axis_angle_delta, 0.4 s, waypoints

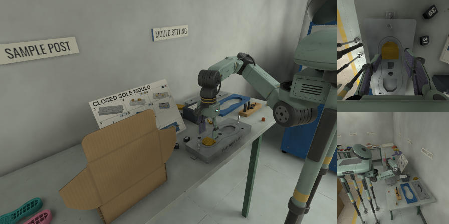R 466 230 84, 0 0 -100, 100 2 0, 61. Base. Camera 29 760 531, 72 -53 -44, -62 -78 -9

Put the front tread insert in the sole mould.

position: 13.5 -7.9 5.0; rotation: -0.03 0.04 1.00 6.8; gripper: 9.4
base: 0.0 0.0 0.0
